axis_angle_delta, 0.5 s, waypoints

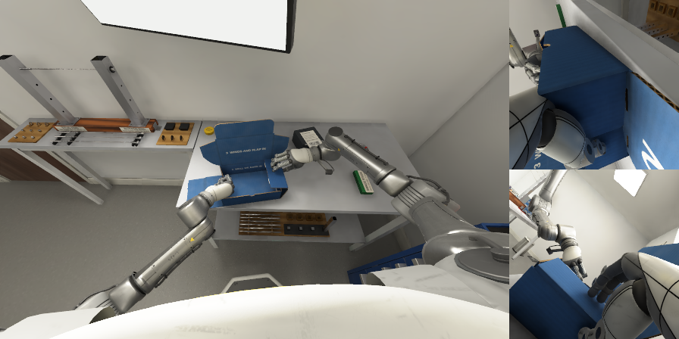R 584 -169 863, 9 66 -75, -15 75 64, 44, tips 14 22 133, 25 82 135, 6 83 135, -11 81 131. L 583 78 828, 92 6 -39, -6 100 1, 0, tips 17 -43 133, 18 -55 135, 7 -48 68, -11 -47 60. Base. Head -6 53. Camera 125 -10 1490, 60 -6 -80, -11 -99 0

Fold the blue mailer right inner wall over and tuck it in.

right position: 0.1 2.7 -0.6; rotation: -0.98 -0.06 -0.18 17.4; gripper: 2.3; thumb: 0.0 0.6 0.0; index: 0.0 -0.4 0.0; middle: 0.0 -0.4 0.0; ring: 0.0 -0.5 0.0
left position: 0.3 0.1 -0.6; rotation: -0.04 -1.00 -0.06 4.9; thumb: 0.5 -3.7 -2.0; index: 0.8 3.8 -2.3; middle: 0.0 0.1 0.0; ring: 0.0 0.1 0.0
base: 0.0 0.0 0.0
